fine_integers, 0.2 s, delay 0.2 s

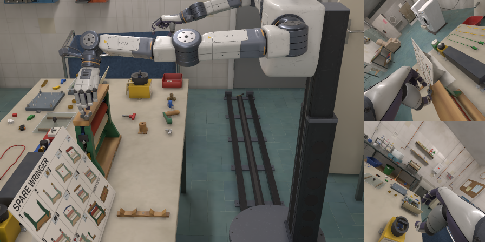R 574 -440 333, 49 -4 -87, 87 -8 50, 52, tips 15 13 124, 24 80 125, 7 80 125, -10 40 66, -22 39 59. L 751 322 290, -1 0 -100, -8 -100 0, 14, tips 15 -26 125, 15 -67 126, 7 -44 74, -10 -40 66, -21 -39 60. Base. Camera 348 1574 882, 6 -89 -45, -100 -5 -2
57399,-44029,33317,20037,18364,4866,5164,1533,1338,12429,2380,7977,12511,655,8028,12520,-966,4020,6608,-2178,3887,5923,75057,32178,29032,31349,-1296,-80,1387,1475,-2643,12457,1538,-6704,12565,660,-4356,7374,-972,-4030,6585,-2150,-3933,5959,0,0,0

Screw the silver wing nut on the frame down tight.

57371,-44044,33325,20037,18370,4873,5163,1538,1347,12430,2379,8072,12501,650,8076,12508,-969,4031,6559,-2163,3884,5928,74937,32274,27481,31407,-765,3,1408,1474,-2665,12455,1482,-6732,12598,654,-4369,7350,-973,-4030,6528,-2124,-3937,5919,0,3,2
